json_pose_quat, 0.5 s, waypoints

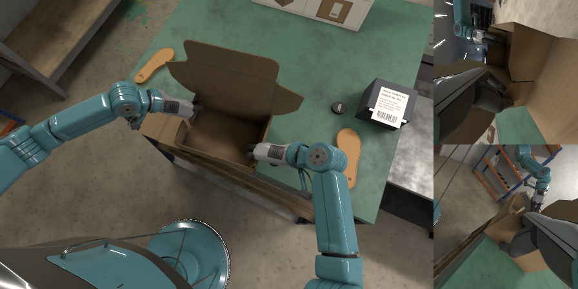R 515 -141 23, 12 17 -98, -12 98 15, 12, tips 16 46 121, 21 72 125, 4 74 124. L 574 119 60, 64 2 -77, -9 100 -4, 0, tips 15 -40 124, 22 -51 126, 5 -52 124. Base. Camera 309 -160 707, 26 22 -94, 45 -89 -8
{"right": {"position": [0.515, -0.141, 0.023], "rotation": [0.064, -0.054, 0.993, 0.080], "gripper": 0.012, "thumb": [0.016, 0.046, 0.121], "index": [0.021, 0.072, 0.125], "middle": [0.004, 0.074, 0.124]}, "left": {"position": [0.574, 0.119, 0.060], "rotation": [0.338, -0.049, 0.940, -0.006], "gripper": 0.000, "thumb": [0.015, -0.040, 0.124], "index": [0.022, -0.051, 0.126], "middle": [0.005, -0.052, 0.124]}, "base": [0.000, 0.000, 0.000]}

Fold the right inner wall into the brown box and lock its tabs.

{"right": {"position": [0.516, -0.139, 0.021], "rotation": [0.066, -0.051, 0.995, 0.061], "gripper": 0.000, "thumb": [0.016, 0.064, 0.112], "index": [0.020, 0.055, 0.120], "middle": [0.004, 0.070, 0.123]}, "left": {"position": [0.572, 0.119, 0.051], "rotation": [0.329, -0.047, 0.943, -0.004], "thumb": [0.019, -0.073, 0.106], "index": [0.018, -0.027, 0.113], "middle": [0.005, -0.042, 0.119]}}
